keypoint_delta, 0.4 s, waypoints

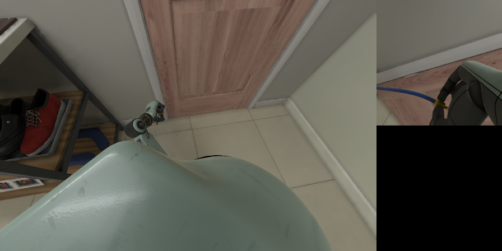R -155 636 451, 50 79 34, -23 -26 94, 3, tips 22 39 129, 24 68 130, 8 54 76, -14 52 67. Base. Head 43 60. Camera 1025, 0 87 50, 100 0 0

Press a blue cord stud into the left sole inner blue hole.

R500402500499499504501501496t501506498i501494497m500500501r500500500 B500500500
